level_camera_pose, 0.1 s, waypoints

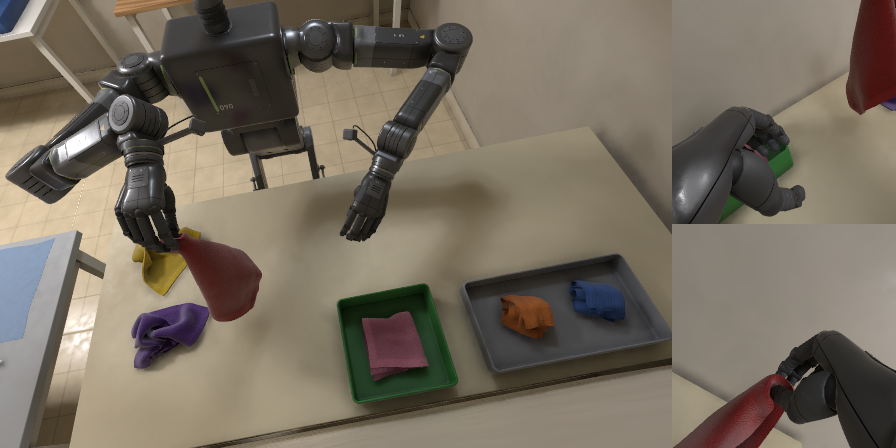R -344 503 267, 7 87 -49, 15 -50 -85, 1, tips 16 42 122, 21 59 125, 4 58 125, -12 52 122, -28 55 109. L -41 698 398, -46 88 -16, 17 26 95, 52, tips 15 -14 124, 21 -80 125, 4 -80 125, -12 -81 122, -28 -83 110. Base. Camera 910, -9 87 49, 99 10 0
R414626317507587451515450415001t500500500i500500500m500500500r500500500l500500500 L490675350454588484517526595052t500500500i500500500m500500500r500500500l500500500 B500500500

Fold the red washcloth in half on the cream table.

R414626317508587451515451414000t503522489i499483493m500491496 L490675349455588486520525595052m500499500
